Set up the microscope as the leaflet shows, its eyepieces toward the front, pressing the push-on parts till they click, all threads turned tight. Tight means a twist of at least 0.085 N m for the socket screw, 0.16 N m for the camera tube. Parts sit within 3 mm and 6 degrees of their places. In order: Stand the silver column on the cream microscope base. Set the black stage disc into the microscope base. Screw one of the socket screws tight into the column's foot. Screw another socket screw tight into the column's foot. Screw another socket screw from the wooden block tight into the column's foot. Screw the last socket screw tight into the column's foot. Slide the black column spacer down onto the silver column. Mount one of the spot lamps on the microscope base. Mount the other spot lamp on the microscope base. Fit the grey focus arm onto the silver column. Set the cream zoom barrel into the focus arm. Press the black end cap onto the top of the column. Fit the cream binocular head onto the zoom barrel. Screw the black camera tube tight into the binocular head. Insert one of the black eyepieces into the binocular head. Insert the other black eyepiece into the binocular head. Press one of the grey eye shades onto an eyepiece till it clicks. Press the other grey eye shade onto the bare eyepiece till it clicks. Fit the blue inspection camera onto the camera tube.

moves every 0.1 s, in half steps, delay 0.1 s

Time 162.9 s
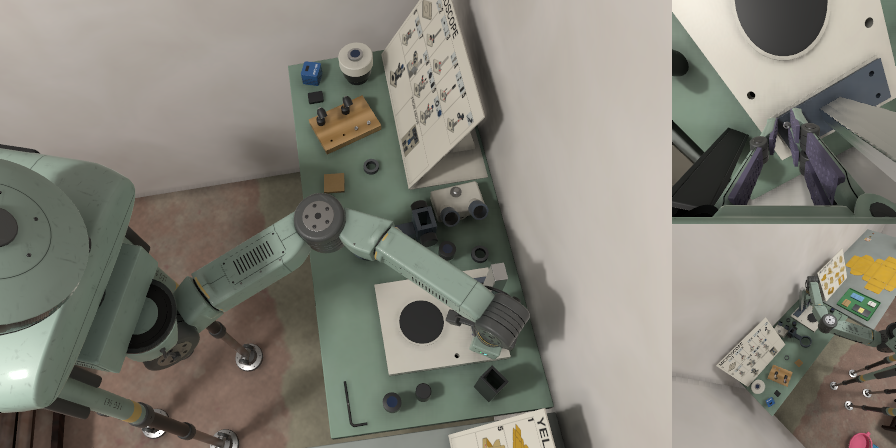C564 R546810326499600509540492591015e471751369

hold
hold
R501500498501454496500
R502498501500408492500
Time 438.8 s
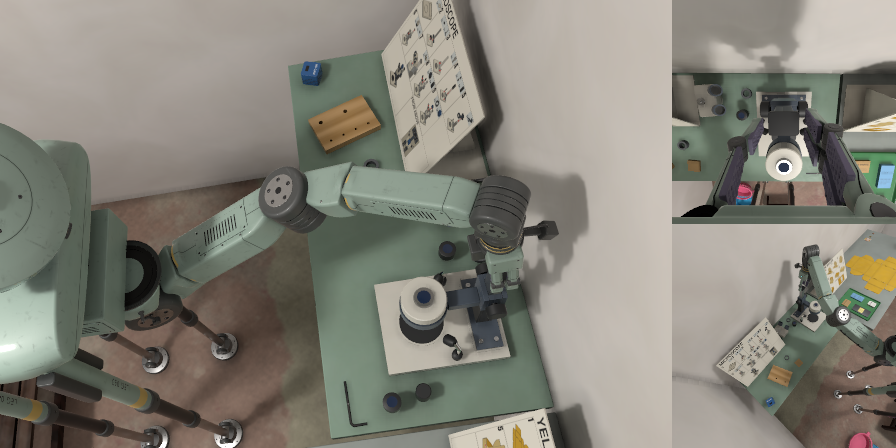C564 R548746342514599502512500401052e461724368

hold
R498486502
R496474506500498500540
R493466520500490498540
R493470538502480498540
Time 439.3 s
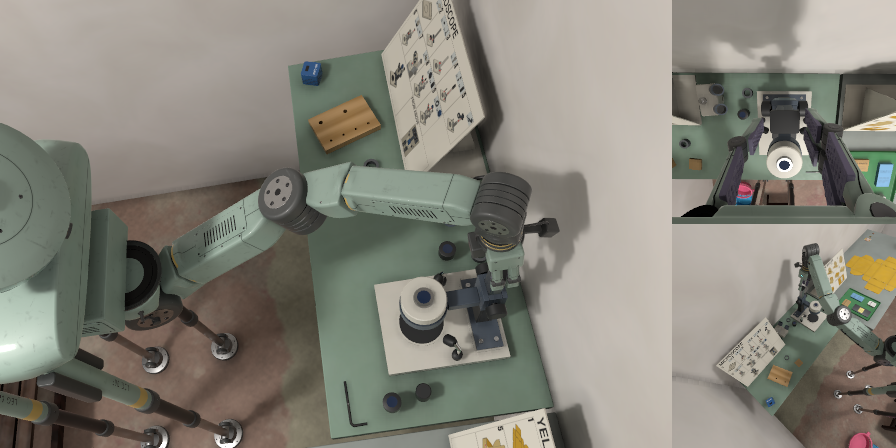C564 R547743343514599502513500401053e461722366

R494484558502470498540
R496498568500464498540
R495510576500462498540
R495514574502462498540
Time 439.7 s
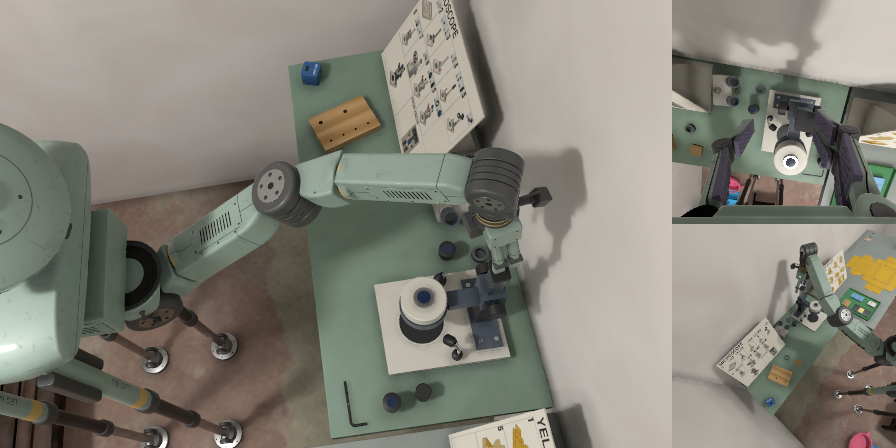C564 R546740357515599506538500407088e458721372

R494520572502462498532
R496524570502462498500
R496530568502464498500
R496534566502462498500
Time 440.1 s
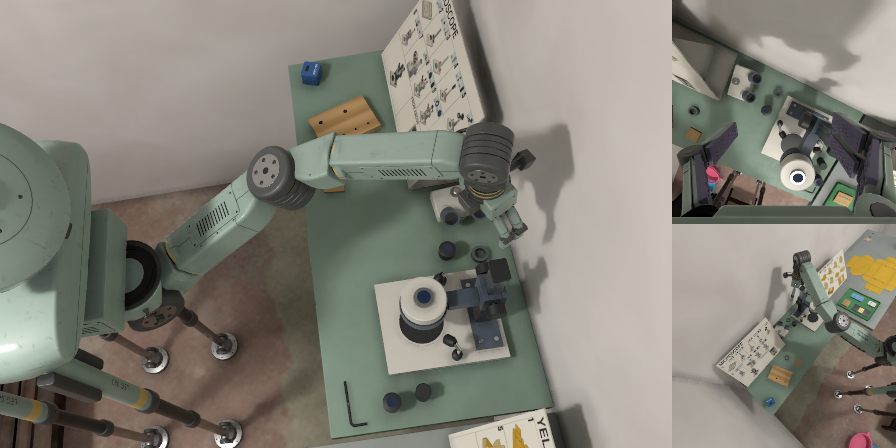C564 R545745372514598512561501421120e455723380

R496538566502462498500
R496540562502462498500
R496546558502462498500
R496552554502464498500
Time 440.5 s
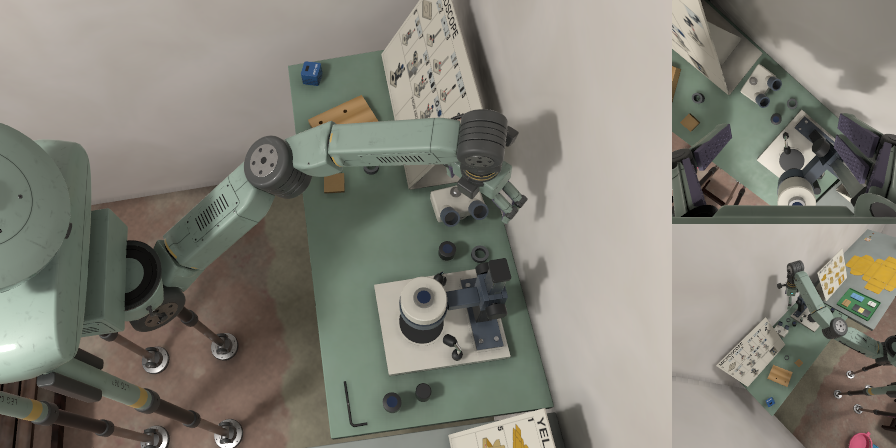C564 R544752384512598516579500438120e453726387

R496554550502464498500
R496558546502462498500
R497562540502462500500
R499564536502464500500
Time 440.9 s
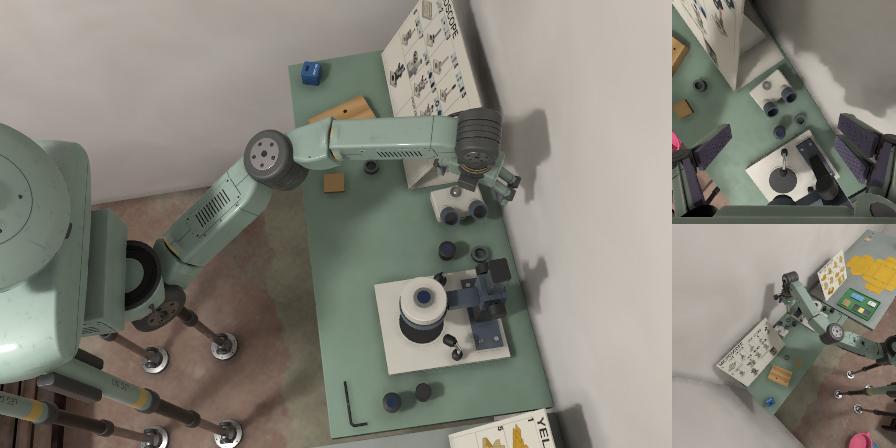C564 R543765395508598520593500464120e452731392

R497570532504462500500
R497568526504464498500
R499570520502464498500
R499572516502462500500
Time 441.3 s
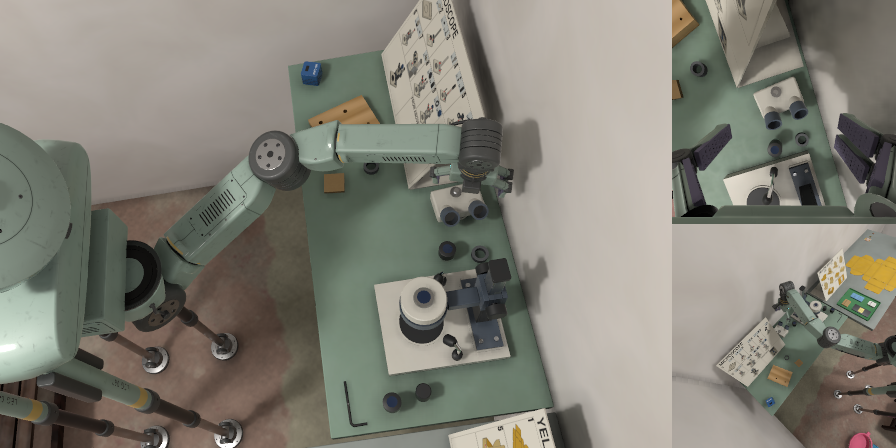C564 R543778400503597524599500487120e453737395

R498574512502462500500
R500572508502464500500
R500558506502472500500
R500542502502478500500
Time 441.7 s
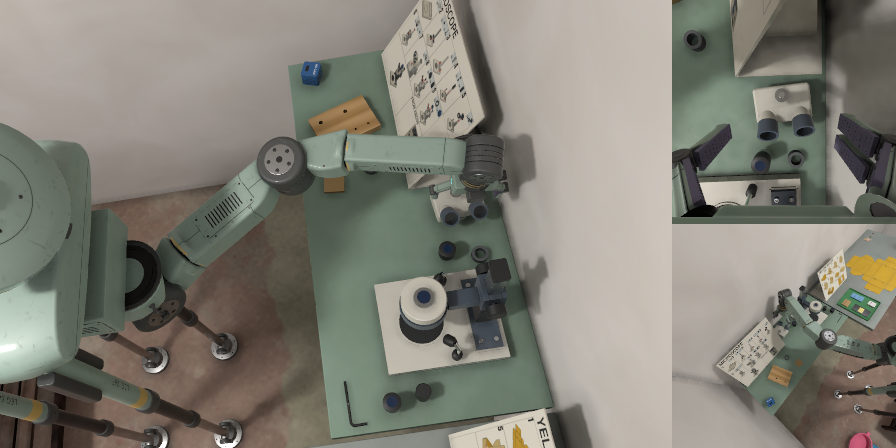C564 R543794402496597525599500516120e455744395

R500522500502488500500
hold
R500500500
hold
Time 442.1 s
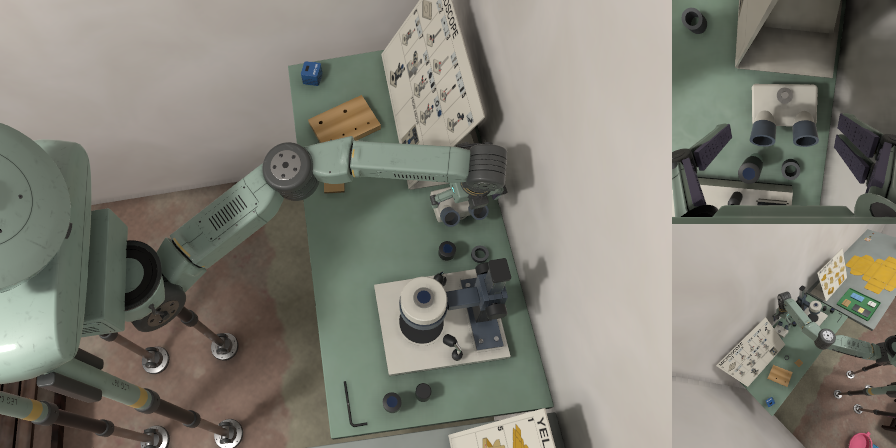C564 R543797403495597525598500521120e456746394

R500502500
R500510502
R498524506
R498540512
R498550514
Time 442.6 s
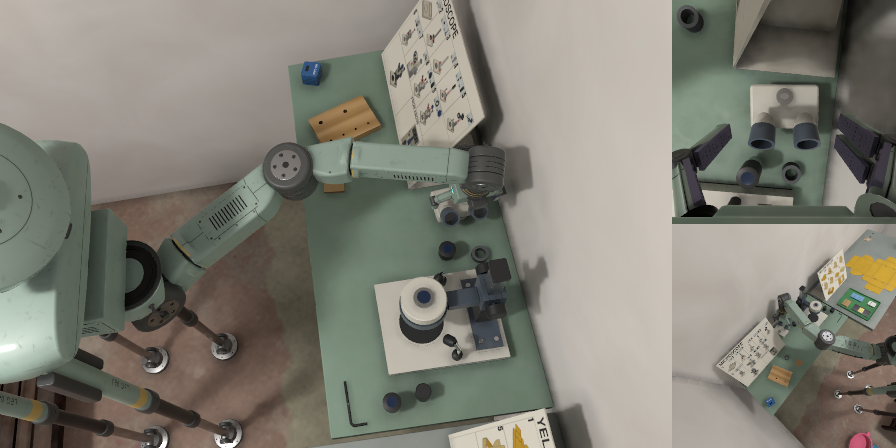C564 R542802404495597526598500521120e456748395

R498556514e498534512
R496556514
R496550512
R498540510
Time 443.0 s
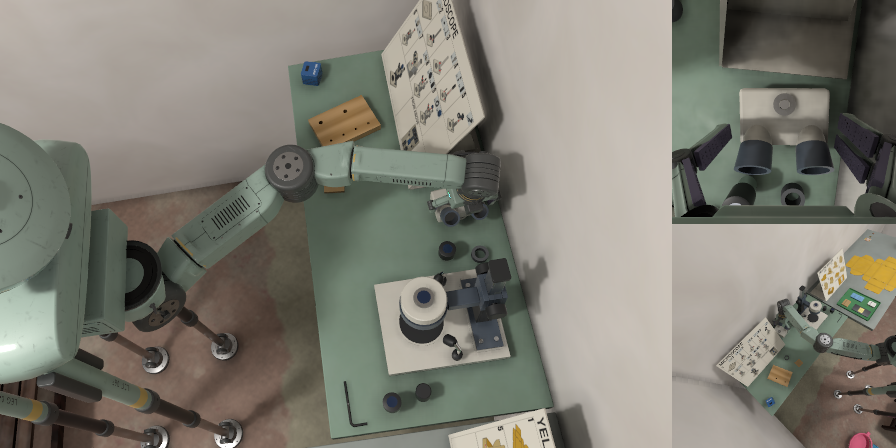C564 R542813407495597525598500521120e455754398

R498530508
R498518506
R498508502
hold
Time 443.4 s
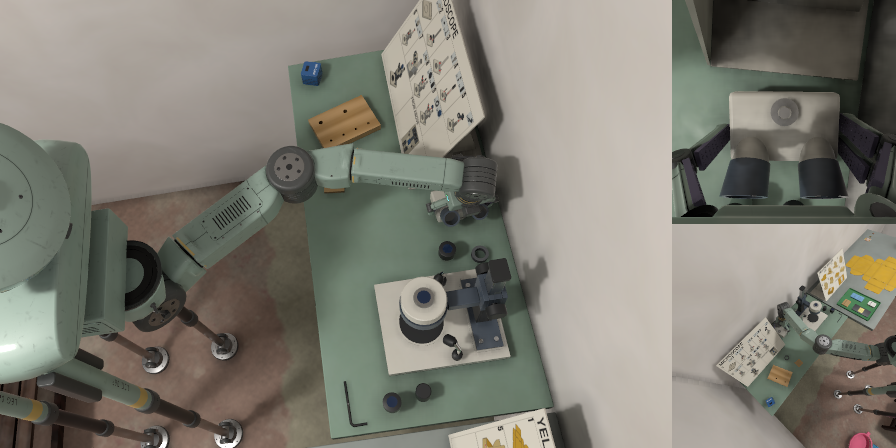C564 R542817408495597525598500521120e454756399

hold
R500500500500500500479
hold
hold
hold
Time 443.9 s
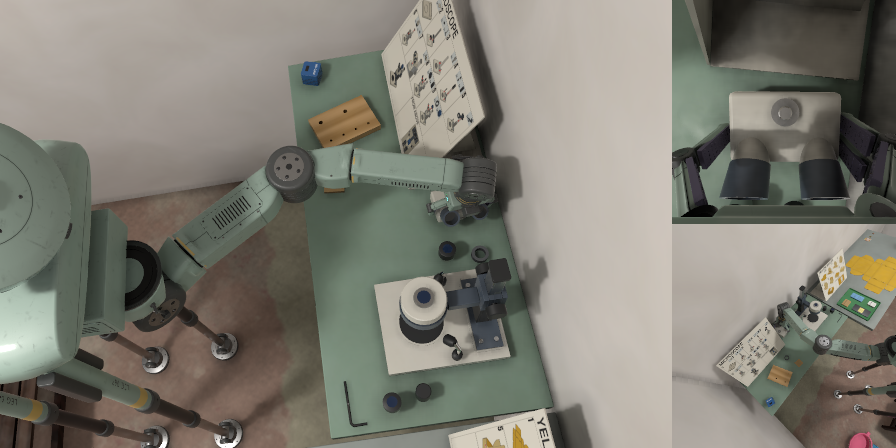C564 R542817408495597526598500521112e454756399

hold
hold
hold
hold
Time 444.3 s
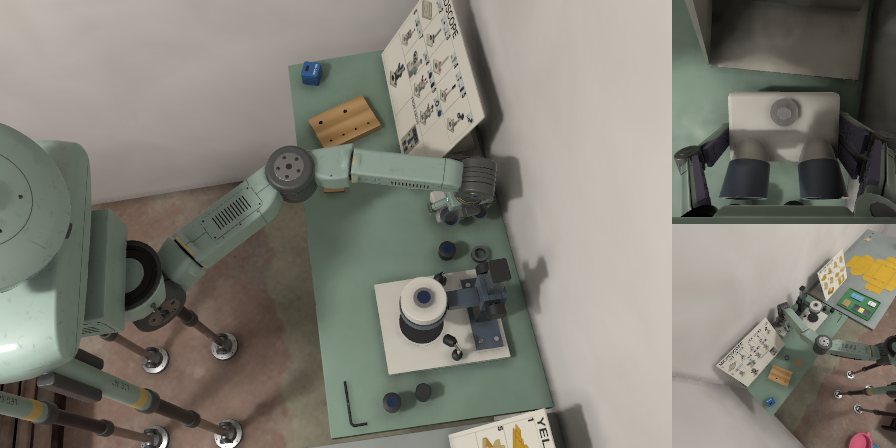C564 R542817408495597526598499521112e454756399

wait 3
R500502500
hold
hold
R500490500
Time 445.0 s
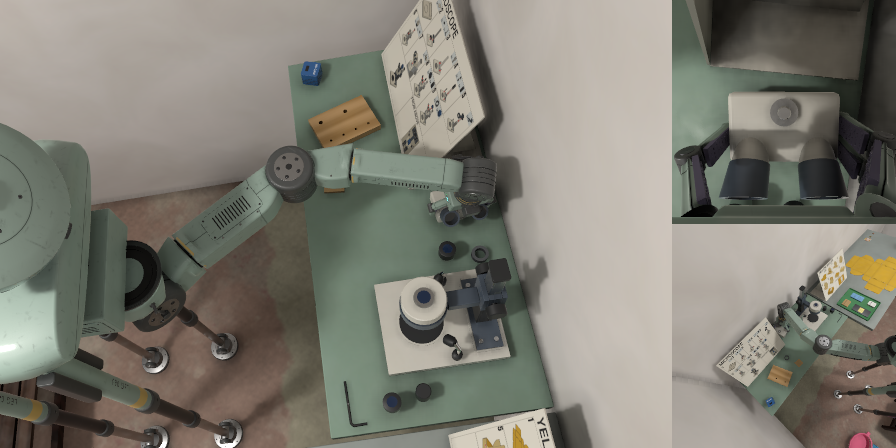C564 R542817408495597526598500521112e454756399

R500476498500504500500
R500450496500514500500
R498428492500524500500
R493416484500532500500
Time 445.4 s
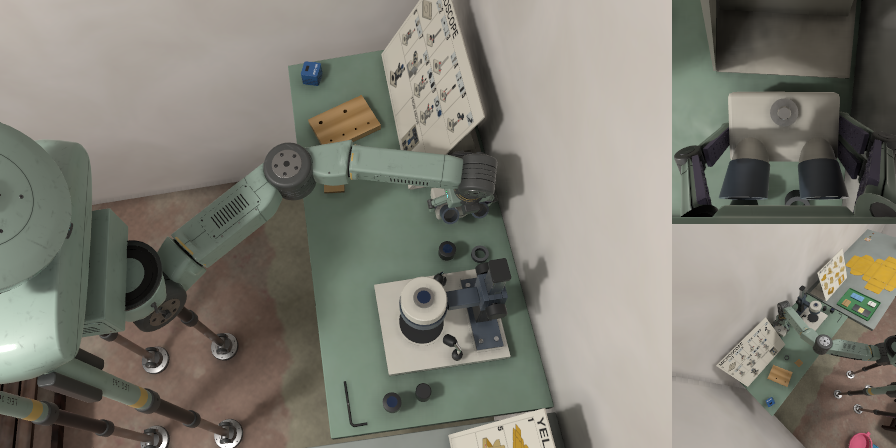C564 R541809407497597526599500512112e453752400

R491418474500536500500
R487422466500538500500
R485428461500538500500
R482432455500538500500
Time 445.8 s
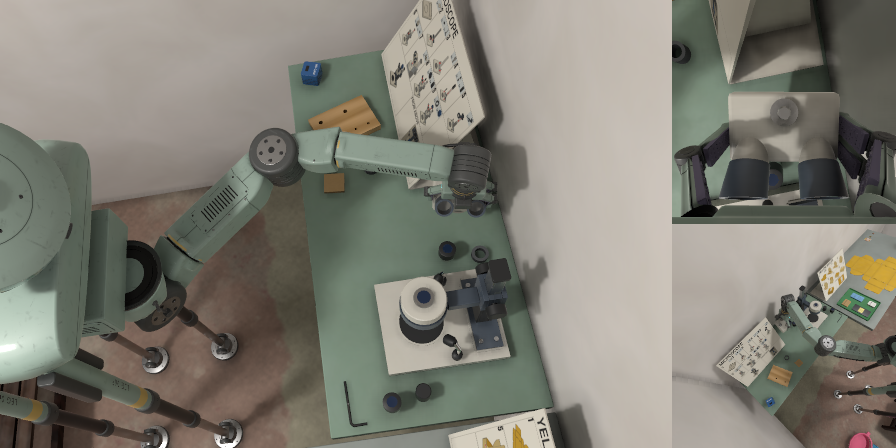C564 R539793400504596526599500485112e448743403

R482436451500538500500
R480438447500538500500
R478442445500538500500
R478444441500538500500
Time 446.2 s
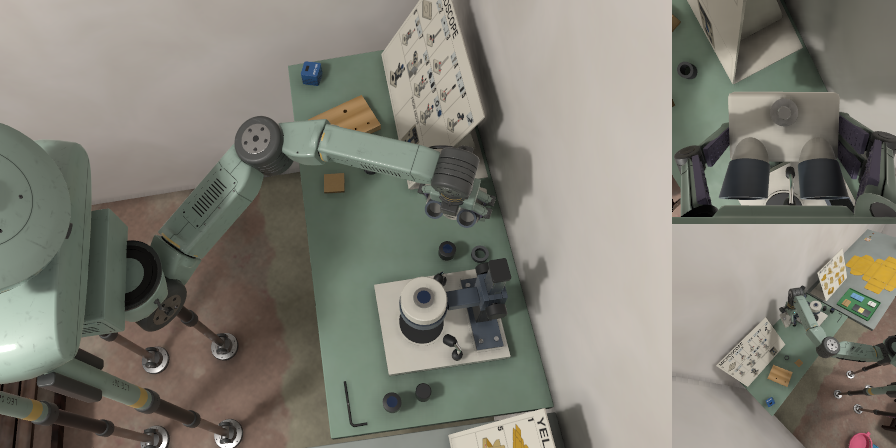C564 R534779388513596524589499455112e443736405

R478448439500538502500
R476450435500538502500
R476454435500538500500
R474456435500538500500
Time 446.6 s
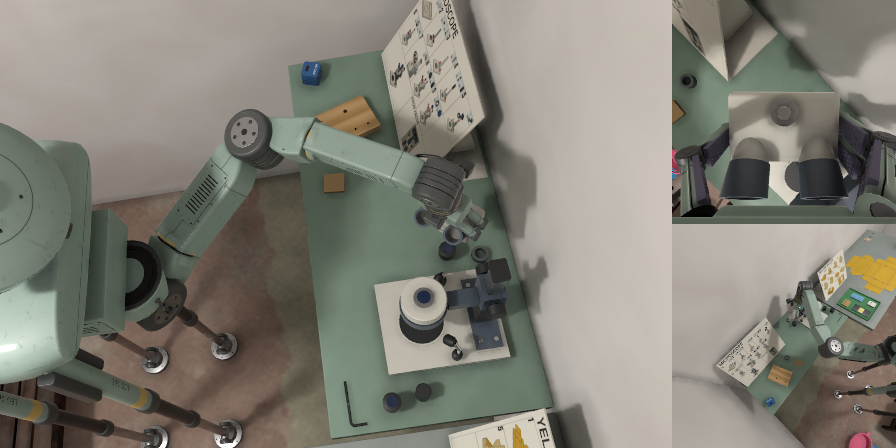C564 R530771377518596520576500435112e441731405

R474460435500538500500
R480468445500530500500
R485476461498522500500
R491486478498512500500
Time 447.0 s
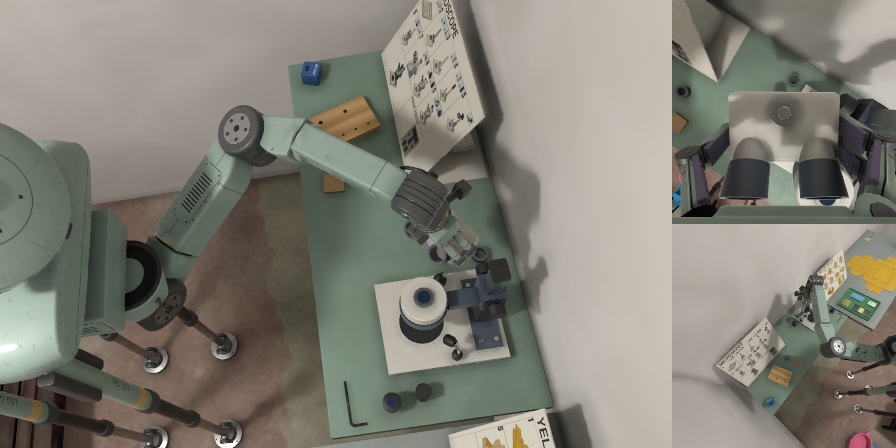C564 R525764365522596515558499419112e440728404

Re504506500
hold
hold
R493492484500508500500
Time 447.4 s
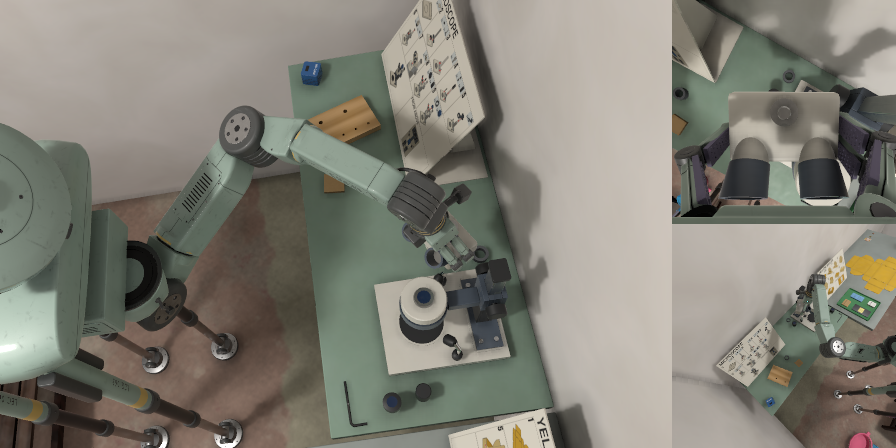C564 R525764364522596515558499418112e440729404

R487484466500516500500
R480476447502528500500
R474474433502536500500
R469478425500538500500
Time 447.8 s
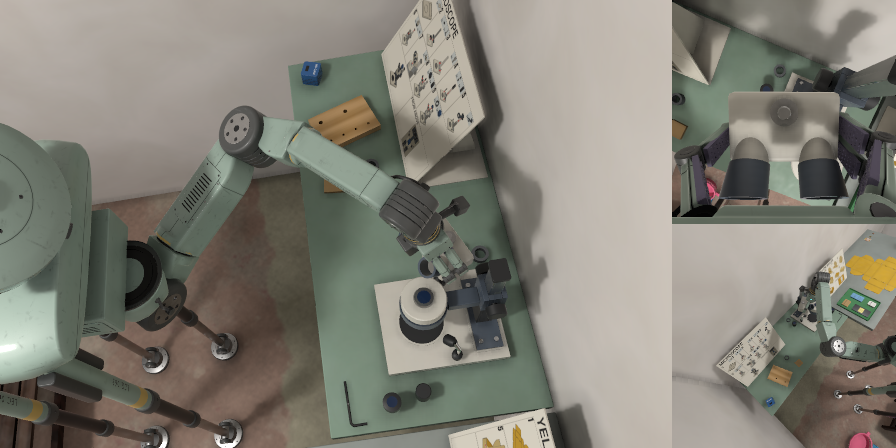C564 R522761355524596512543500410112e440728403

R469486423498538500500
R476504435500536500500
R478522443500534500500
R487530464498524500500
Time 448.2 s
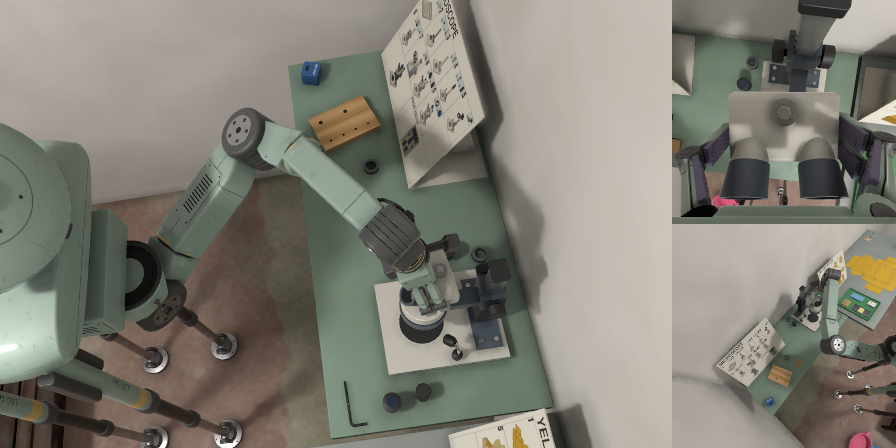C564 R516762339527596504515500401112e442729402

R493526482498512500500
R498514496
hold
hold
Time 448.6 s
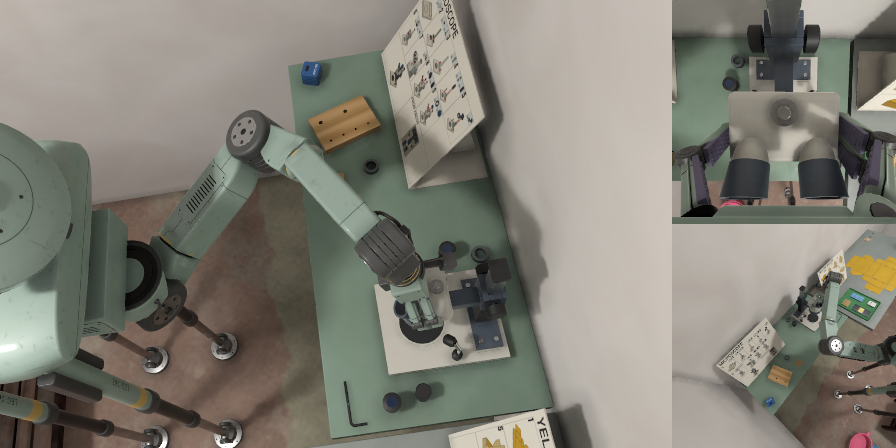C564 R516765338527596503512499401112e443731403

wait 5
R500500500
R500504500
R500506500
R500508500
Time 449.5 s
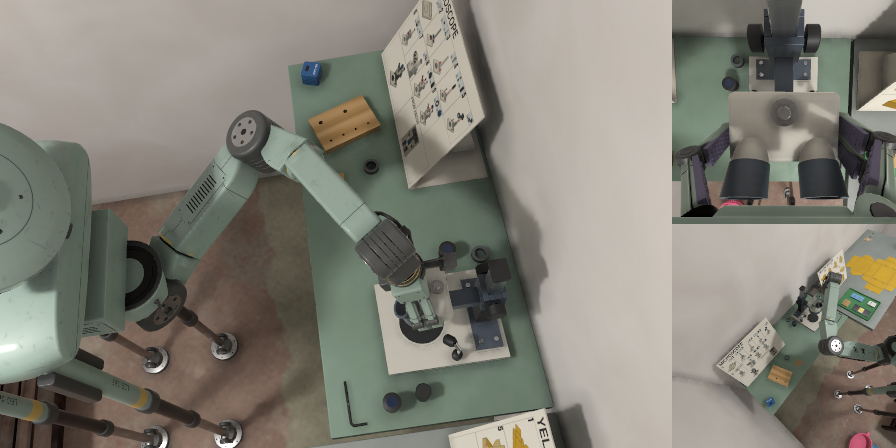C564 R516766338527596503512499401112e443732403

R500506500
R498504500
hold
hold
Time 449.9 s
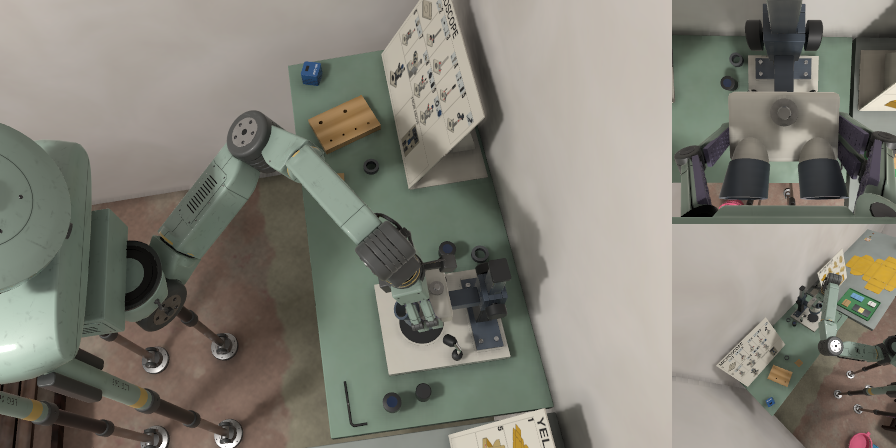C564 R516768338527596503512499401112e443732403

R500496500
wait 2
R500500500
R500506500
R502512500
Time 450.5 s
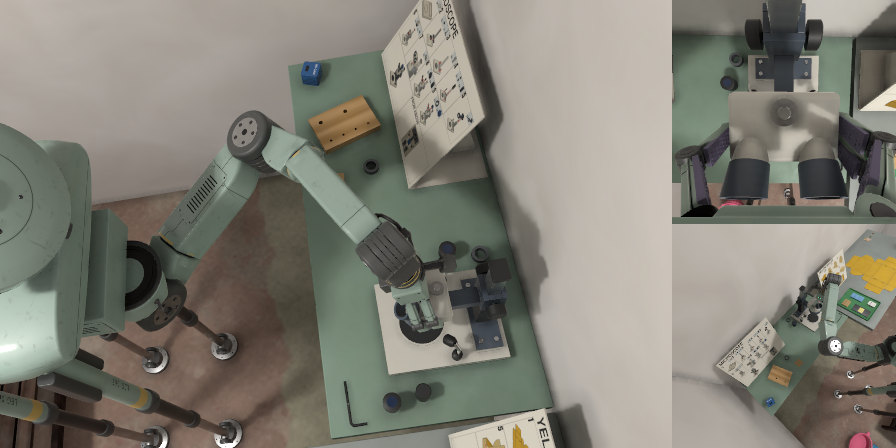C564 R516768338527596503512500401112e443732403

R502518500
R504526500
R504534502
R506538502
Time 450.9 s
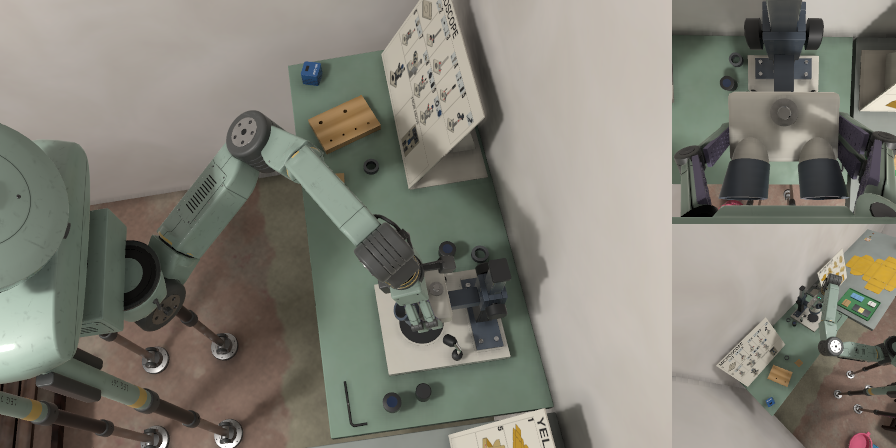C564 R516769338528596503512500401112e443733404

R506540502
R506540502
R506538502
hold
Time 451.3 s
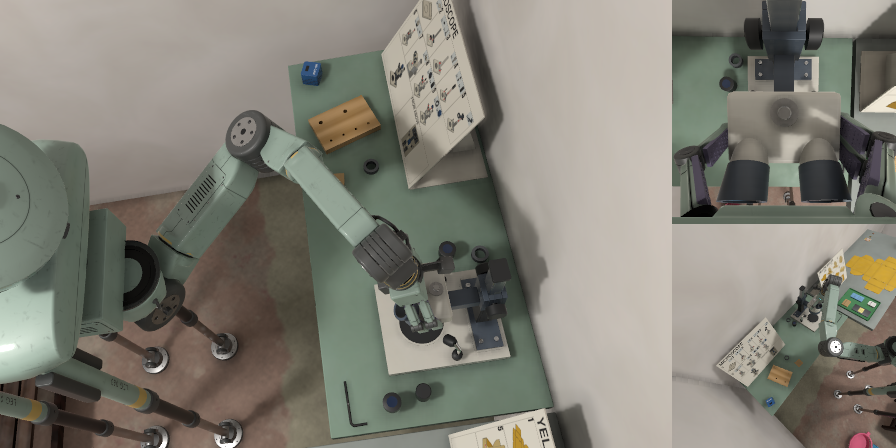C564 R516769338529596503512499401112e443733404

hold
R506530502
R504524502
R502512500
R502502500
R500496500
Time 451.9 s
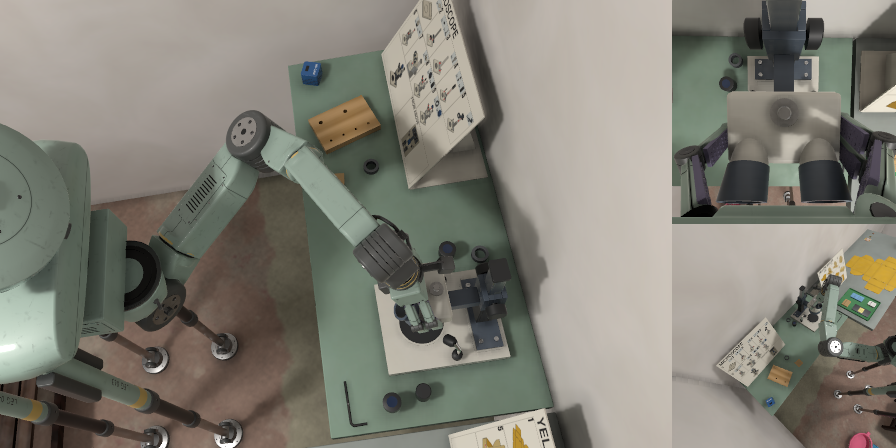C564 R516769338528596503512499401112e442733404

R500492500
R498490500
hold
hold
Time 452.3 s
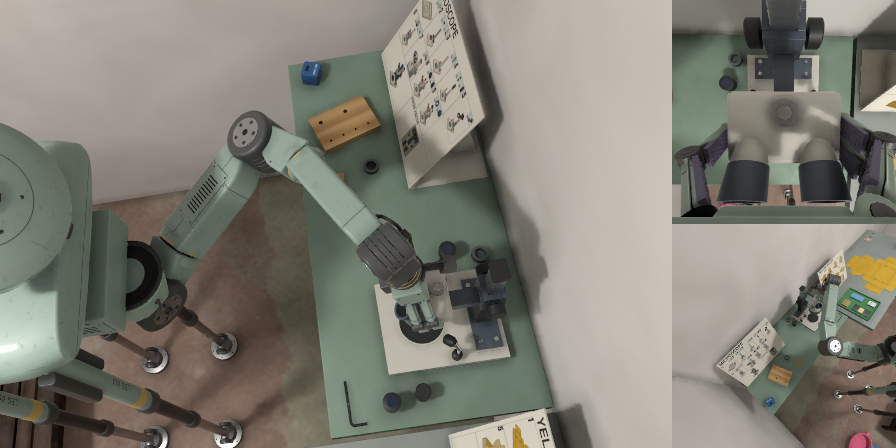C564 R516769338527596503512499401112e443733404

R498494500
R498498500
R500500500
R500500500
hold
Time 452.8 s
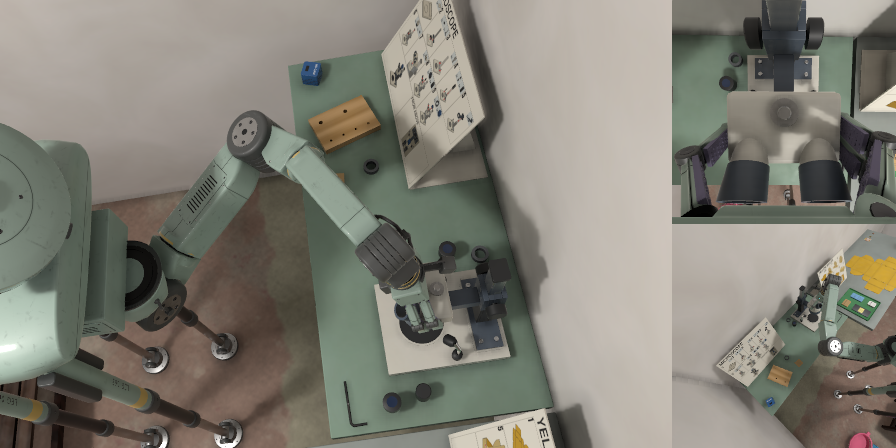C564 R516769338528596503512499401112e443733404

hold
R500504500500500502510
hold
hold
hold
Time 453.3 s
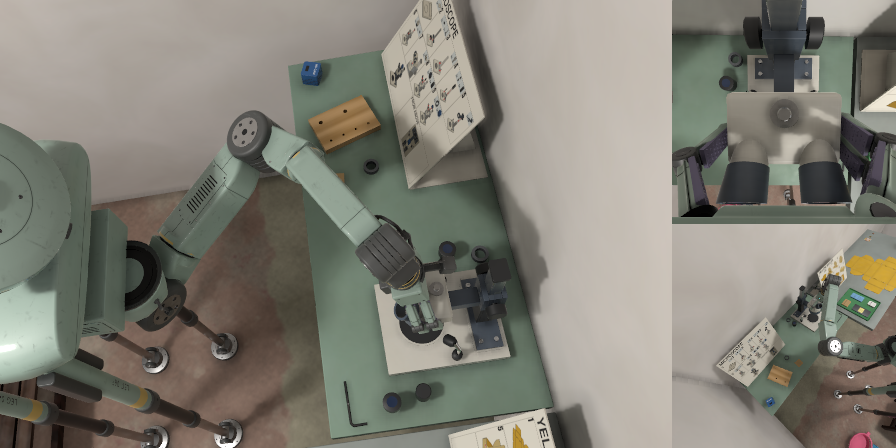C564 R516769338527596503512500401120e443733404

hold
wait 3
R500486500
R500470500
R498450500
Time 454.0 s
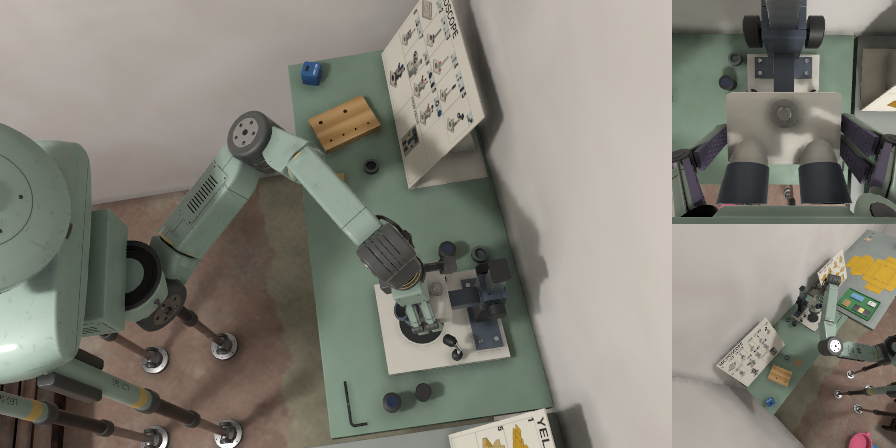C564 R516768338527596503512499401120e443731403

R498440502e500478488
R496428508500494500500e498472486
R493426520500484502500
R485430543498476504500
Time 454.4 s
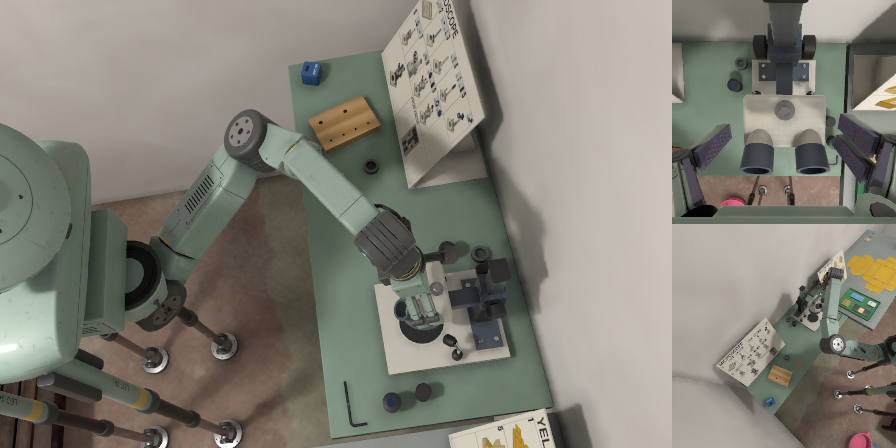C564 R515755339527596504515500401120e442725400

R480444565498470506500
R475462585498466506500
R473482585498468506500
R477498573498474506500
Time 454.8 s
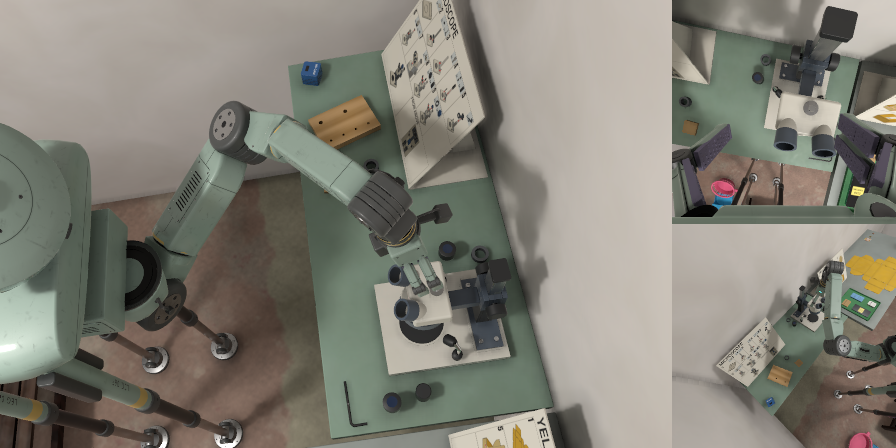C564 R511744353522597507536499407120e434721404

R484506553500480504500
R491508528
hold
hold
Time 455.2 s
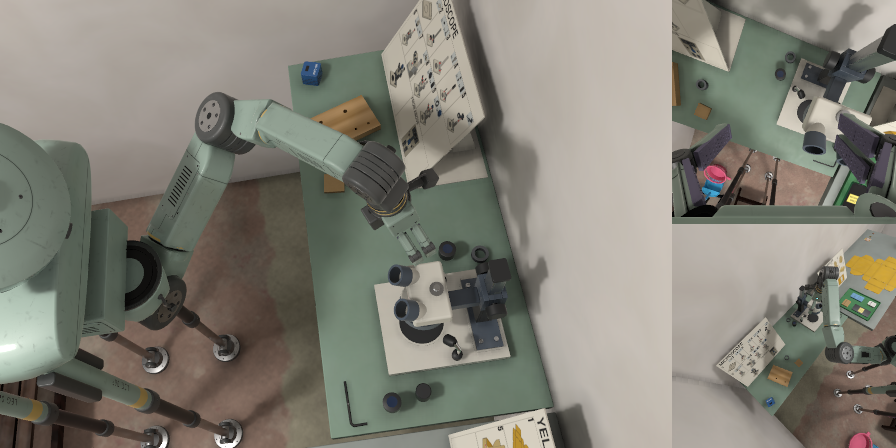C564 R508745363519598509547499411120e430721407

R500500500
B500500499
R500500500500498500500 B500499494
B501498483
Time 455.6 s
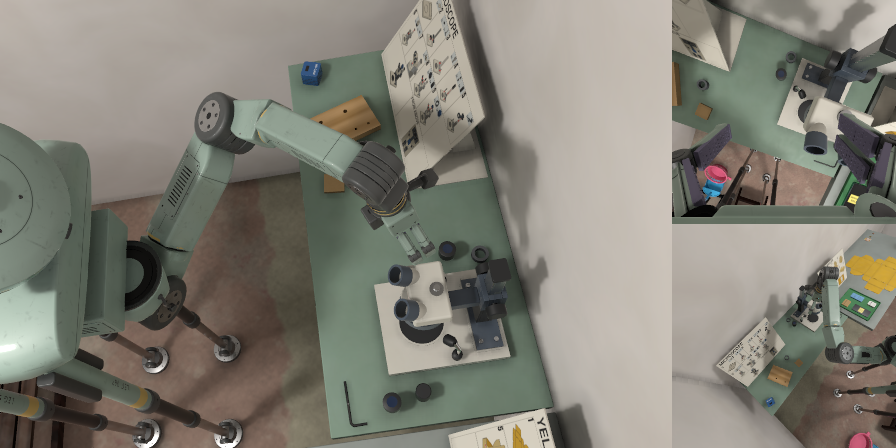C564 R508745362519598509546499411120e431721407

B502497471
B502496458
B502495448
B502494439
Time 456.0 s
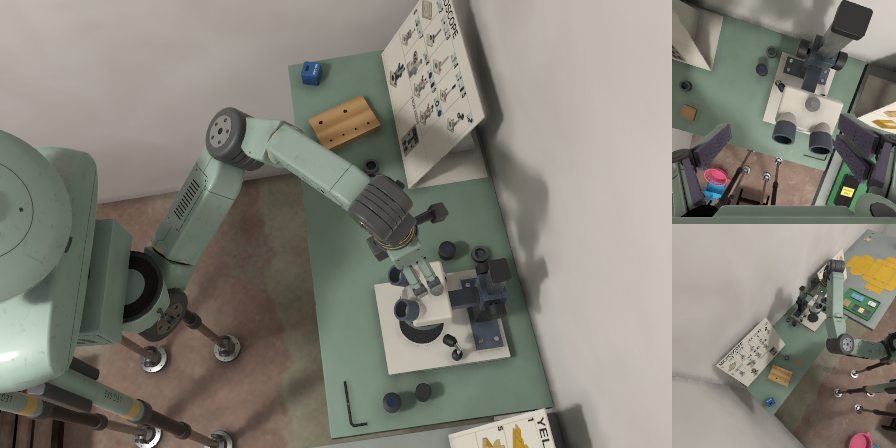C564 R511745340520598507537499407120e439721393

B503493431
B503492425
B504492423
B503492422
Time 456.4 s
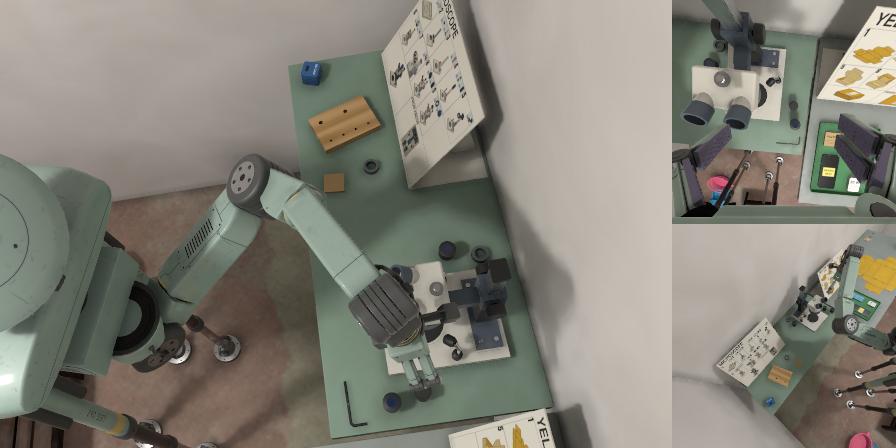C564 R509745299521598503517500401120e450721366

B503492421
B503491424
B503492430
B503493436
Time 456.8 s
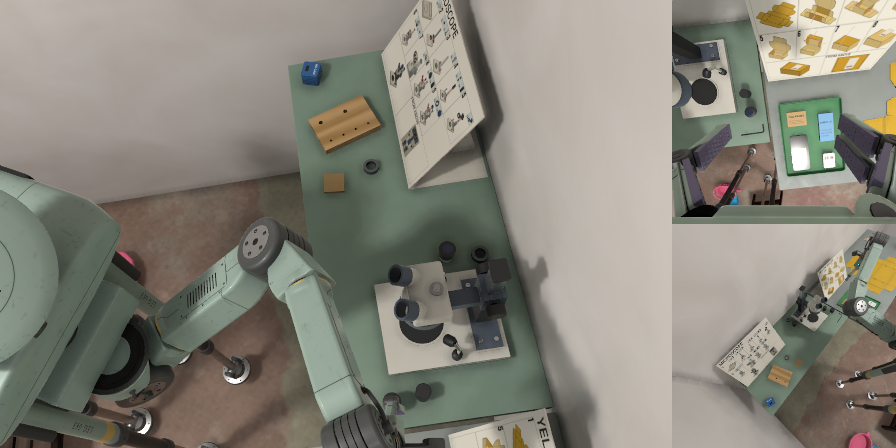C564 R497745253521598498493500400120e455721336

B502495444
B502496456
B502497467
B501498478
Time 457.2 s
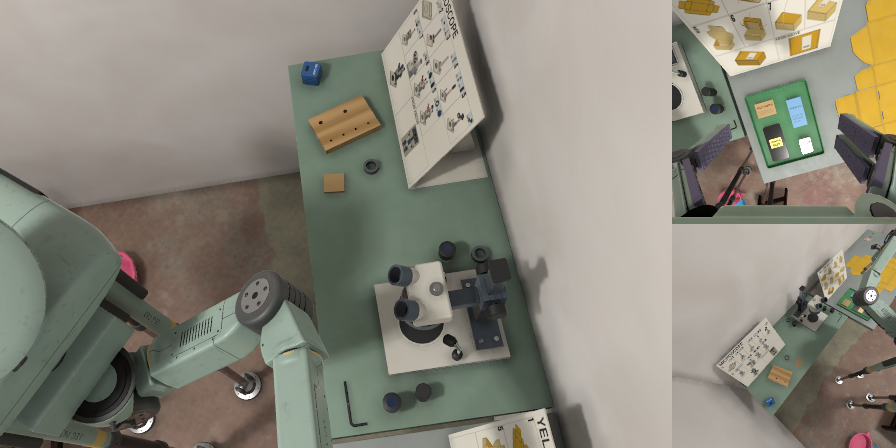C564 R487745232520598496481500402120e455721316

hold
hold
hold
hold
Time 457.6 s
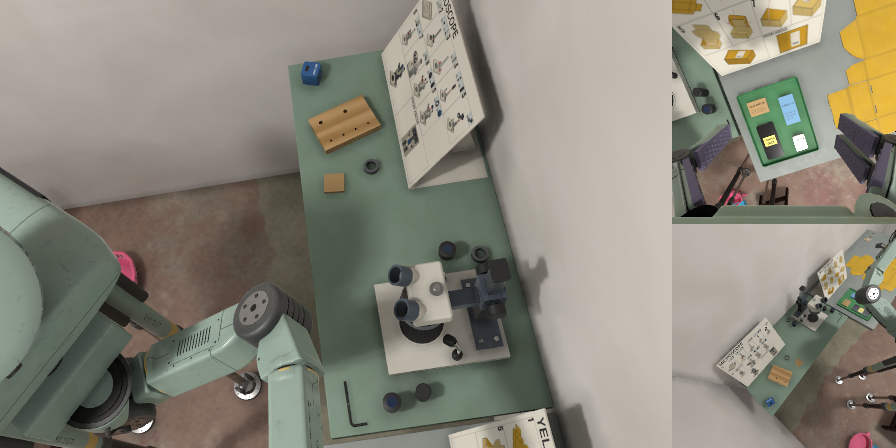C564 R486745231520598495480499402120e455721315

hold
hold
hold
E502499
E518498
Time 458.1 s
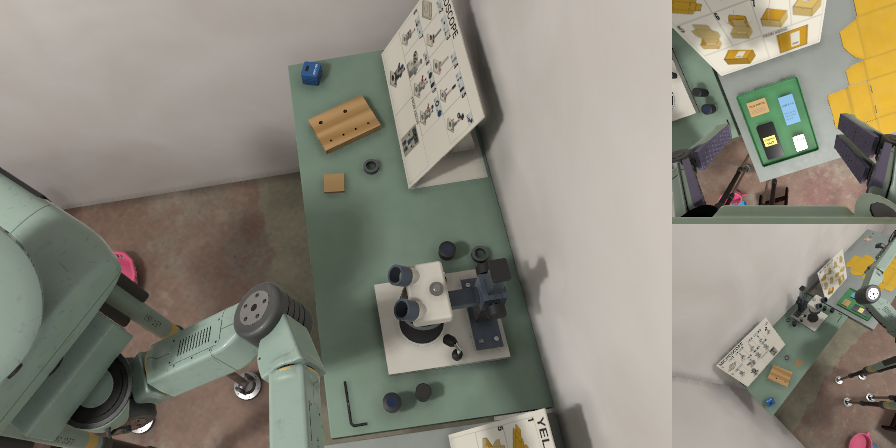C564 R486745231520598495480499402120e455721315

E548497
E582495
E609493
E618493
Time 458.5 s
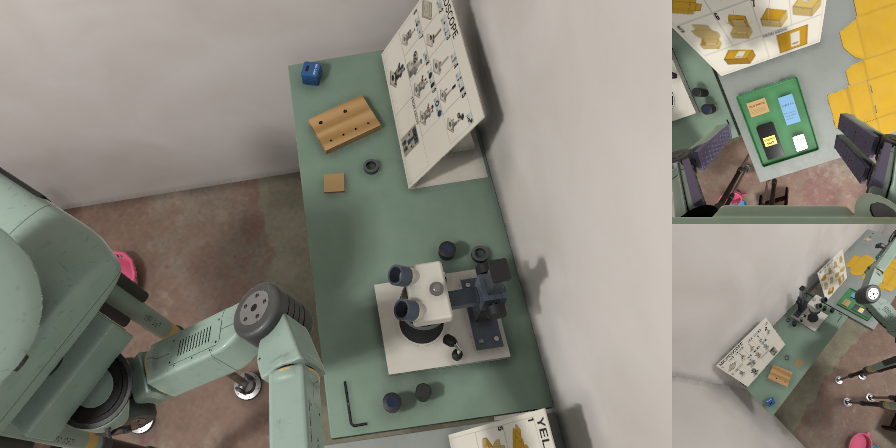C564 R486745231520598495480499402120e455721315

E609493
E580495
hold
hold
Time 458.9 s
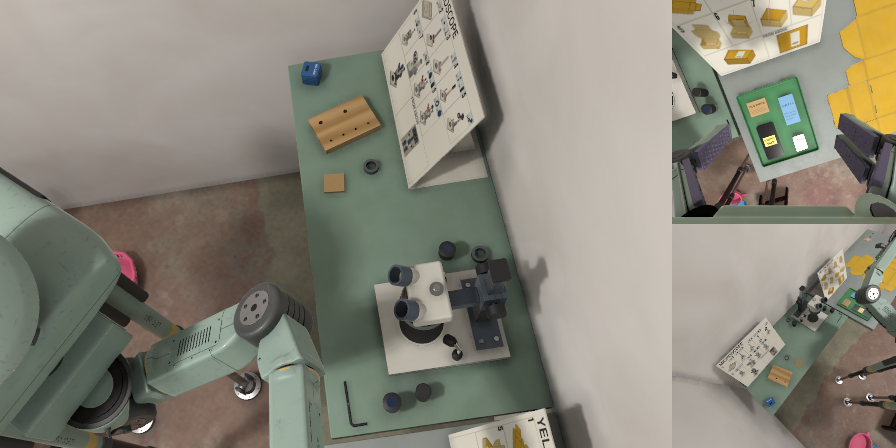C564 R486745231520598495480499402120e455721315

hold
hold
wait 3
R507510518500494502460
R514522537500486502460
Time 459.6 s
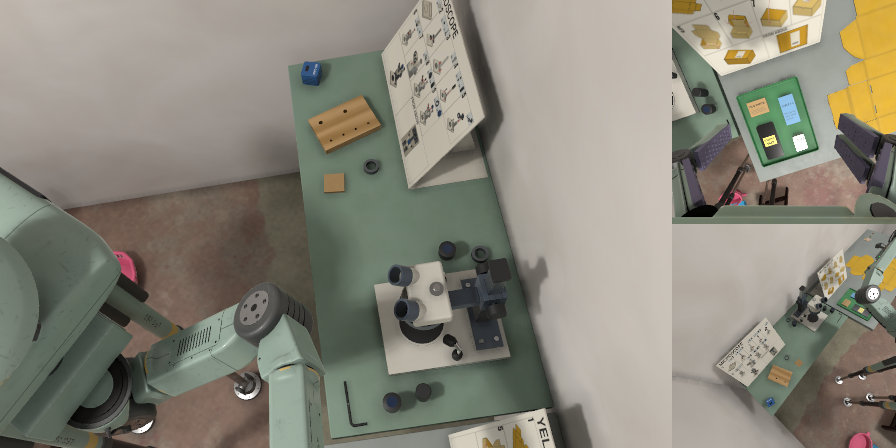C564 R486745231520598495480499402120e455722315

R523538561500476504460
R530548574500468506460
R533554582500466508460
R533554584500466508460
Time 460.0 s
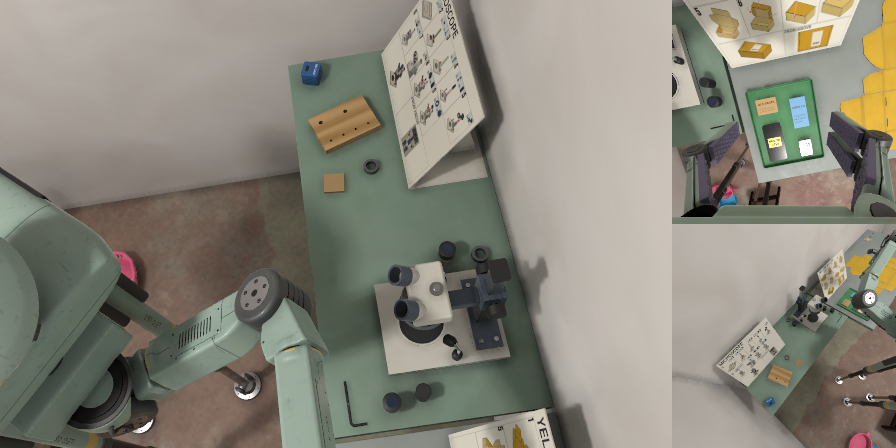C564 R492755246517599499501499400093e453726326

R533554582500466506463
R532554580500466506500
R532556580500466506500
R533556582498466506500
